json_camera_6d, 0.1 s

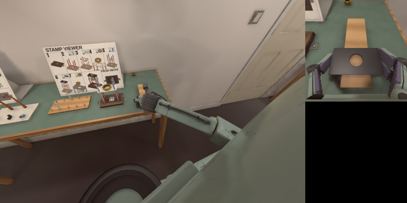R -49 -22 683, -17 -11 98, 98 -16 15, 104. Base. Camera 515, 0 -68 -74
{"arm": {"position": [-0.049, -0.022, 0.683], "rotation": [-0.140, -0.981, -0.132, 0.976, -0.160, 0.151], "gripper": 0.104}, "base": [0.000, 0.000, 0.000]}

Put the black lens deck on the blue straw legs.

{"arm": {"position": [-0.048, -0.022, 0.683], "rotation": [-0.141, -0.981, -0.131, 0.976, -0.160, 0.150], "gripper": 0.094}, "base": [0.000, 0.000, 0.000]}
